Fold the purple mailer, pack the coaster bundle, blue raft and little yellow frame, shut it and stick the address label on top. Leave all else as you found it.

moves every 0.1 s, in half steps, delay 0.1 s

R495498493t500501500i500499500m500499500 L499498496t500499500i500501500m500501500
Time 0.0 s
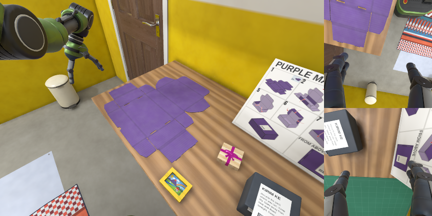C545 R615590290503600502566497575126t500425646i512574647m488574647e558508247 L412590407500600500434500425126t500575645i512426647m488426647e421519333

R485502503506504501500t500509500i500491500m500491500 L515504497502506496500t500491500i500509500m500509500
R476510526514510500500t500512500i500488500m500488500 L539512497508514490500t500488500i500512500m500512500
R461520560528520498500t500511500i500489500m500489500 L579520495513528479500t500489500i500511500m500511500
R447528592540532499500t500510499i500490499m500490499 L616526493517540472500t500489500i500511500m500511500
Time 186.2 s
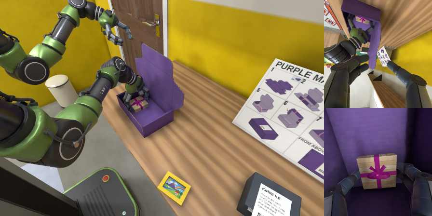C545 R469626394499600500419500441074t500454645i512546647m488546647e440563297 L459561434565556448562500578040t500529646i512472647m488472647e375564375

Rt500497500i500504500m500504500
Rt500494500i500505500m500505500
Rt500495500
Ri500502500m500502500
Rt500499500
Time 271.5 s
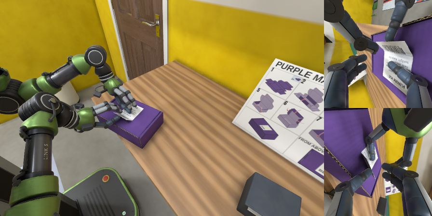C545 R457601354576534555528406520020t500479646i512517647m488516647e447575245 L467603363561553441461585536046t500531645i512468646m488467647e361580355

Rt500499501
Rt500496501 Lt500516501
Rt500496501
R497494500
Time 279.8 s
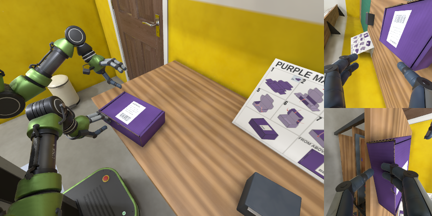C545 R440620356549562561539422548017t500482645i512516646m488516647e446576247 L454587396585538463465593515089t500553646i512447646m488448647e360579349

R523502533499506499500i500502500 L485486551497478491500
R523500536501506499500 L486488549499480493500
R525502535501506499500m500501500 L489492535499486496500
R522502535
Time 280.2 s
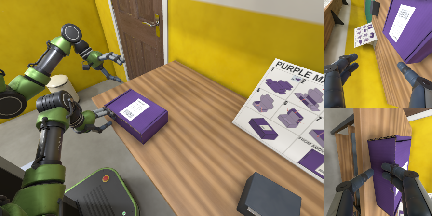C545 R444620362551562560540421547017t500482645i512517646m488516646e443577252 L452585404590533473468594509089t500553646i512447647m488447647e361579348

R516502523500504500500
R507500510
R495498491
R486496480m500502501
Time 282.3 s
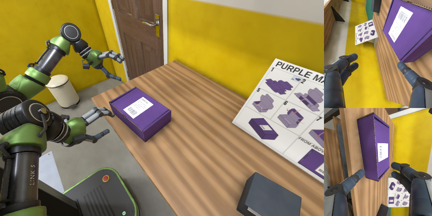C545 R452599340558545568529411534059t500461645i512537646m488538646e455568229 L452584406591533475468594508089t500553646i512447647m488447647e361579349

hold
hold
hold
hold
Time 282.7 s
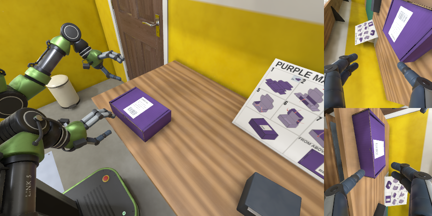C545 R453598338559541570526409531059t500461645i512537646m488538646e459564225 L452584406591533475468594508089t500553646i512447647m488447647e361579349

hold
hold
hold
hold
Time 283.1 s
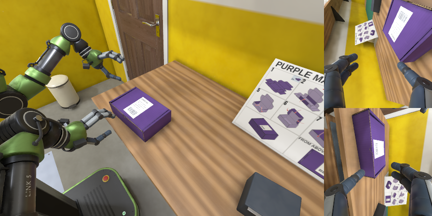C545 R453598338559541570526409531059t500461645i512537646m488538646e459564225 L452584406591533475468594508089t500553646i512447647m488447647e361579349

hold
hold
hold
hold
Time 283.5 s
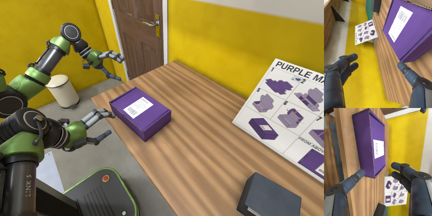C545 R453598338559541570526409531059t500461645i512537646m488538646e459564225 L452584406591533475468594508089t500553646i512447647m488447647e361579349

hold
hold
hold
hold
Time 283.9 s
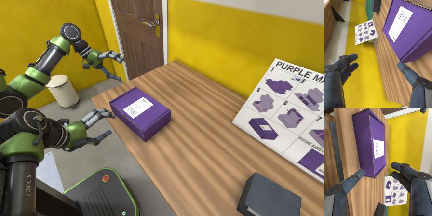C545 R453598338559541570526409531059t500461645i512537646m488538646e459564225 L452584406591533475468594508089t500553646i512447647m488447647e361579349

done
